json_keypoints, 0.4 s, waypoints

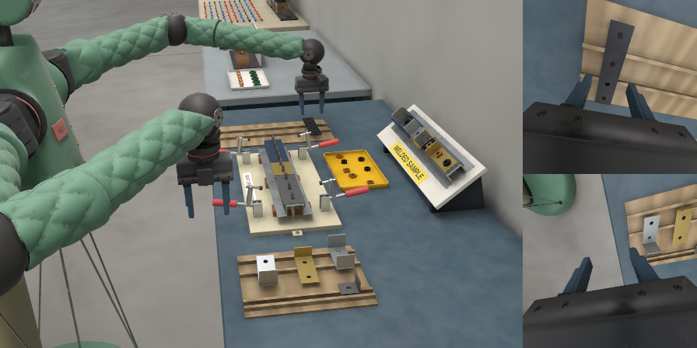R 507 -359 171, 0 -1 -100, 100 0 0, 62. L 890 475 76, 0 0 -100, -100 0 0, 57. Base. Camera 518 -1413 748, 9 90 -43, 99 -12 -4
{"right": {"points": [507.0, -358.3, 291.3, 466.3, -359.1, 171.3, 548.2, -359.1, 171.4]}, "left": {"points": [890.1, 475.0, 196.4, 851.9, 474.7, 76.4, 928.9, 474.5, 76.5]}, "base": [0.0, 0.0, 0.000]}

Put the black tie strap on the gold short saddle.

{"right": {"points": [506.7, -358.4, 291.5, 466.1, -359.2, 171.4, 548.0, -359.2, 171.6]}, "left": {"points": [889.6, 474.0, 146.6, 851.0, 473.6, 26.6, 927.9, 473.5, 26.5]}}
